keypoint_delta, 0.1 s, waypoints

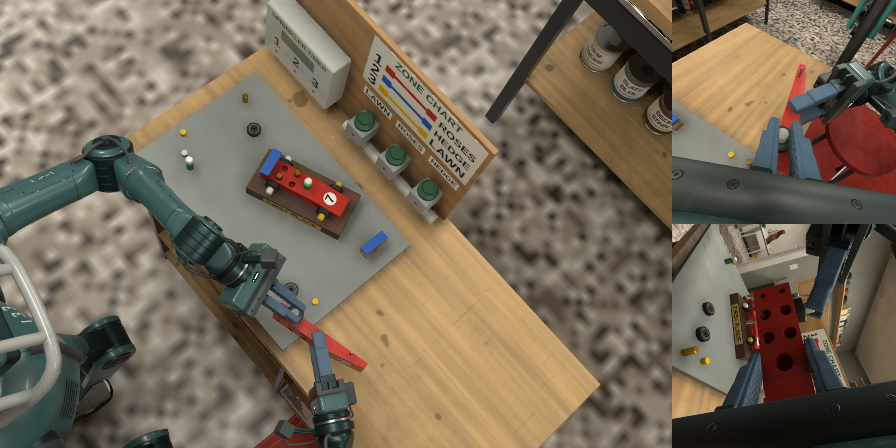R 122 1245 230, -20 -1 98, 1 -100 -1, 44. L 80 1196 272, 74 57 -37, -45 0 -89, 12. Base. Camera 1420, 12 94 33, 99 -12 0

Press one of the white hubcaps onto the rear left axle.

R500501499501493500500512501 L499499499507499513496499492 B500500500
